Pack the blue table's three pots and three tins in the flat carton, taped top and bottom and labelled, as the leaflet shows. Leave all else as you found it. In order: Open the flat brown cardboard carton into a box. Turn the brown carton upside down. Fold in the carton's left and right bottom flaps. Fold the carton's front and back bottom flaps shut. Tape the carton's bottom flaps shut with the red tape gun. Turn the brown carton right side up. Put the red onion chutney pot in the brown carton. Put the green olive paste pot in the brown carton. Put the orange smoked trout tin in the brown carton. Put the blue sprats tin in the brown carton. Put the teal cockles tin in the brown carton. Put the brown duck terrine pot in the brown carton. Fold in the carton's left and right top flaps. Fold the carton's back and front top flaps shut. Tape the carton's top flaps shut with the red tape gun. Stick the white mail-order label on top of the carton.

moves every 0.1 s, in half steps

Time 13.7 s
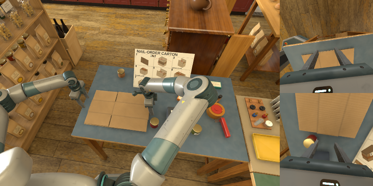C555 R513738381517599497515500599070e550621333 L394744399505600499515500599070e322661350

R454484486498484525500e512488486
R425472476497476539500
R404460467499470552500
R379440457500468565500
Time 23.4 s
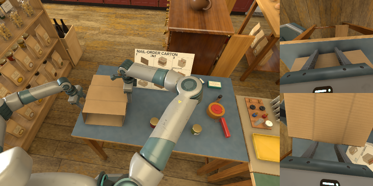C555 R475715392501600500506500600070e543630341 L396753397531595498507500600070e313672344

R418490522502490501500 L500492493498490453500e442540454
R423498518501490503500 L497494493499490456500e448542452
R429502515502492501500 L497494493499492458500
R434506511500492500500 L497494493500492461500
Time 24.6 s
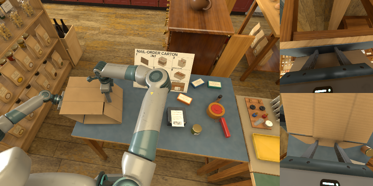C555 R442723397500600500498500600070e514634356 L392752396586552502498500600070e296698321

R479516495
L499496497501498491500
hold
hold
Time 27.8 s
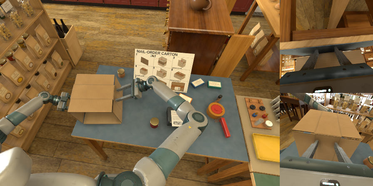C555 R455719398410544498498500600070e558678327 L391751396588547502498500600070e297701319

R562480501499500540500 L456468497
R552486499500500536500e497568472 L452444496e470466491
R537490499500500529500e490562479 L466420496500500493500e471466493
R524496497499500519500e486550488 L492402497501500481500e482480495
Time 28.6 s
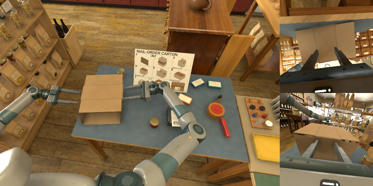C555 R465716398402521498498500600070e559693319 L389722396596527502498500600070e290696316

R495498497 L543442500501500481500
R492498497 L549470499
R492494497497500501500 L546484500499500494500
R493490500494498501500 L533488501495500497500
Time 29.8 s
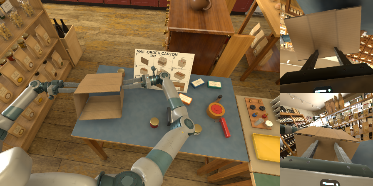C555 R465701406401509490495547588070e548695329 L397702402600507502495547588070e298700321

R484478523442504507500e456516526 L513478513444488484500e522528500
R485490522441506506500e458520520 L511488512441490487500e523530499
R487502520437506503500e461522515 L511500512439492490500e521524502
R487514520437508501500e464526510 L509514511438494492500e518518502
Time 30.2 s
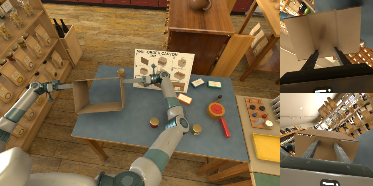C555 R464699411400500491495579561070e542698332 L398700405600500508495579561070e300705320

R486526517440508500500 L509524508440496493500e519520503
R488536514441508498500 L508534506441496494500e519520501
R489546509443508498500e477526499 L511544502444496493500e517518500
R490554508445508496500e477530494 L512552501445496492500e521526497
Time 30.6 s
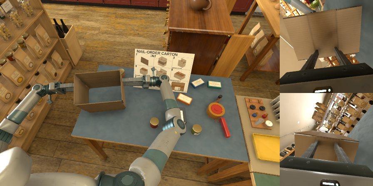C555 R464706414400498496497596529070e538702332 L397707407599500511497596529070e301707319

R489562505449510497500e482528495 L511558498448496494500e525532495
R488564504455508496500 L509560497453496495500e523530494
R487552501465506495500 L509550497465498495500e518520498
R489534498478504497500 L508534496479498495500
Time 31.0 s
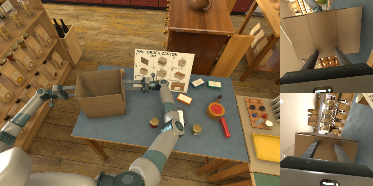C555 R464717416400500501500600503070e537706330 L397717407599500512500600502070e304712317

R497518498 L502516497491500499500
R508508498 L493506496497500501500
R517504500 L483502493
R526500501 L473502494
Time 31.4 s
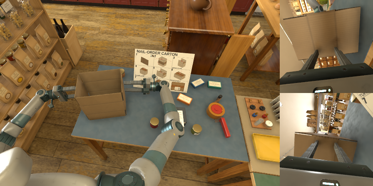C555 R466719416400500502500600500070e537706330 L396718406599500512500600500070e304713317

R522496500 L477498494
R513496499 L486498495
hold
hold
hold
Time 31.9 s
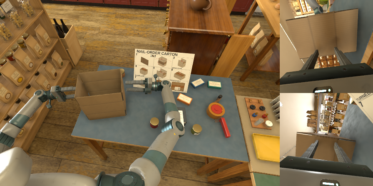C555 R468719416400500502500600500070e537706330 L393718406599500512500600500070e302712315

hold
hold
R498498496 L499498497
L498498496
R498498496
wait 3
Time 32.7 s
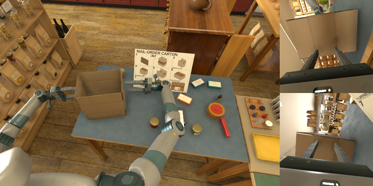C555 R468719416400500502500600500070e537706330 L393718406599500512500600500070e302712315

R507484490522498500500 L496484492522502503500
R515468481544496499500 L492470483544502506500
R520454475566494499500 L491456474568504510500
R519448469578494499500 L491450470579506512500e488496492
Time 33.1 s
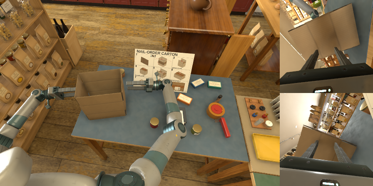C555 R470713413400501499500596529070e539706328 L392713403599501511496596529070e301713314

R512448467582492500500e517492492 L496448471581506512500e491494496
R507450468582492500500e517492492 L497450472580506513500
R504450469585492500500 L500448471581506512500
R502448468585492500500 L500448471583506513500
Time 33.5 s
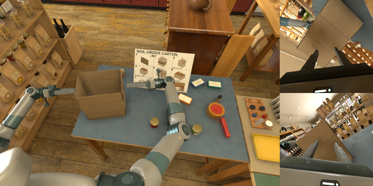C555 R472704408400503496499568573070e544705326 L391704398600504508492568573070e298712312

R498446467587492501500 L506448470586508512500
R495446468587492501500 L507448471588508513500
R489450466587492501500e507500493 L516448472586506512500e502498504
R482454469580492499500 L521452476579506512500
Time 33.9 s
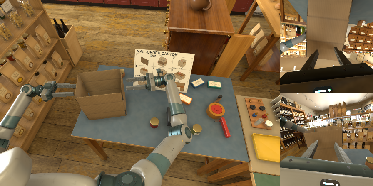C555 R470695402400507493495520598070e546705323 L393695393599507507492520598070e298712311

R475464476557494498500 L528462483555504511500
R470476484532496495500 L533476491529504510500
R465488491513498487500 L534488496510500514500
R466494494506498477500 L533496501501498523500
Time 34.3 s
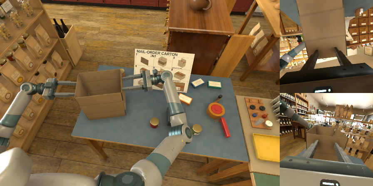C555 R465692400401514493493500600070e546705323 L399692392599514507493500600070e298710313

R467498495503498463500 L530498501497496537500
R468500493504496452500 L530500499495496550500
R465504491505494438500 L534504499495496562500
R458510491508494428500 L539510503492494572500
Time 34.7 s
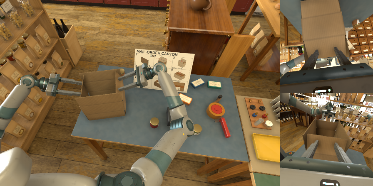C555 R459692399411544491490500600070e547695329 L405692392589544508491500600070e297697322

R455518491510494417500 L543520505491494581500
R455526491511496413500 L544526506489496587500
R458534491512496411500e430402578 L543534505488498589500
R462540491512498411500e415408575 L538540504488498589500
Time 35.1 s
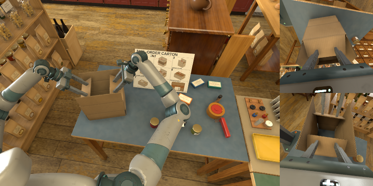C555 R452697398447584494488500599070e540677342 L412697393554584506488500599070e309675341

R468546493510498417500e405422569 L532546502489500584500
R476552493509498426500e411428556 L522552500490500575500
R491556496508498442500e434448537 L508556498494500559500
R504556498506500458500e458460522 L493558496495502543500
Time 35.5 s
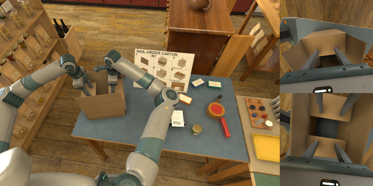C555 R449706398488599499488500599070e526664352 L415706394512599502487500599070e332660354

R520554499504500473500e484478509 L478554493496502527500
R533550501502500482500e502488501 L467550492496500517500
R544542503501500488500 L456544490498500511500
R548534504500500493500 L452536489500500507500
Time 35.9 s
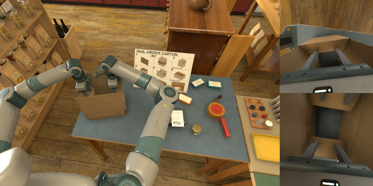C555 R454715399499600500488500599070e525660353 L410714393502600500488500599070e335662355

R545524504501500496500 L453526490499500504500
R536518500 L462518491
R524510500 L477510494
hold
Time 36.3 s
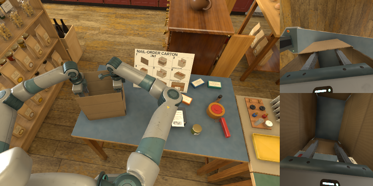C555 R460717399499600500488500599070e529662351 L404717393501600501488500599070e330664353

hold
hold
R501500498
R497496498 L502498497
R477486494 L520488499
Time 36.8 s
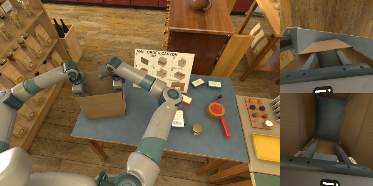C555 R459717399500600500488500599070e529662351 L405717393501600500488500599070e330664353

R458472491 L540472501
R451454491 L548452501e550458519
R458434491500502500500 L542434502500504500500e544432518
R460412488502518501500e473432515 L527412506500520500500e533418512
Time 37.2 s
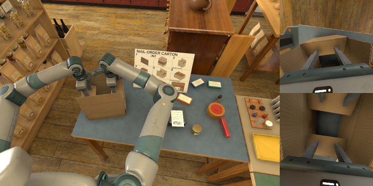C555 R451708398500600500489500599070e523658354 L412708394500600500489500599070e337657356

R460396480502536504500e477418509 L519394511500540500500e527404506
R453380470506560506500e481396504 L512382518500560500500e528402502
R446376461504576508500e478398500 L509378526500576500500e534406499
R445380449506584509500e478408497 L506384541500584500500e544404496
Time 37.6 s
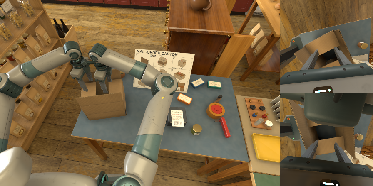C555 R443687393497600504527497596070e520641355 L415687398500600499528500596070e342639356

R447396432506586509500e480424494 L502398557500588500500e553422497
R450426413506586509500e489420488 L499426579500588500500e568450500
R454454396506584509500e493426486 L498452593501586498500e580476506
R459486390503582509500e491444489 L497482597503582499500e591492508
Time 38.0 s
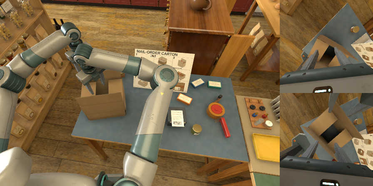C555 R434675378496599512573495569070e518625352 L415675412501600498574501568070e353628356

R459508393503580509500 L498504593503580499500e596500505
R459534414503578509500 L499534572504576501500e579518508
R458556440504572508500 L500556546504572501500
R461562471503558507500 L502564518504558501500
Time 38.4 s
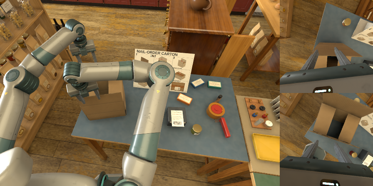C555 R427681364497599517596498528070e513620352 L415681425500600499596500527070e366630357

R467556492501544506500 L503558502503544499500
R480536501499526504500 L502536494502524501500
L502516494
hold
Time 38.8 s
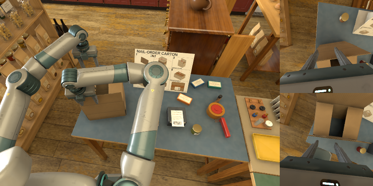C555 R423688364498599517599500512070e509623355 L416687425500600500599500512070e365634358

hold
R499498497
hold
L498500496
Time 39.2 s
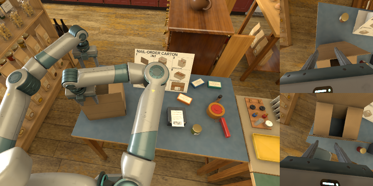C555 R423688364498599517599500512070e509623355 L416687425500600500599500512070e365635358

R498500499
R498500499
hold
hold
R501498498501498498490 L500498490500500500490
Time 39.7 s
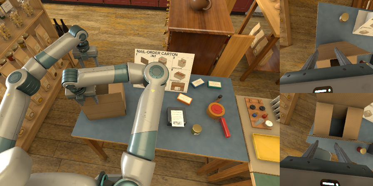C555 R423688364498599517599500513070e509623355 L416687425500600500599500513070e365635358

R503498502 L498498482500498500500
R502498516503498499500 L500498468
R497500529506498502500 L502498458
R494504537511500502500 L506500456497498498500
